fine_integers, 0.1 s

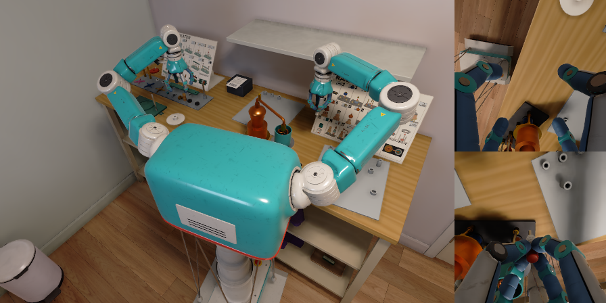R 474 -190 1135, 0 0 -100, -95 -31 0, 6, tips 0 -8 123, 11 0 124, 0 11 124, -8 0 123. L 394 382 1177, 0 0 -100, 57 82 0, 80, tips 0 47 123, 47 0 123, 0 -46 123, -47 0 123. Base. Camera -469 -287 1798, 63 35 -70, 41 -91 -8
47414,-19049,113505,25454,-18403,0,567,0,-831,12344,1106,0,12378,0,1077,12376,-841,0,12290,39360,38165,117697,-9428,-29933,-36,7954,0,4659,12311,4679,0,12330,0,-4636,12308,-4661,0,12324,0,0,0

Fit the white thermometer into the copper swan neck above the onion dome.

46724,-14650,116298,25456,-18412,-18,0,100,468,11544,-992,0,11079,200,-931,11208,801,0,11288,39353,38178,117701,-9426,-29932,-25,7996,0,4674,12311,4707,0,12332,0,-4669,12309,-4635,0,12317,-4,-2,1
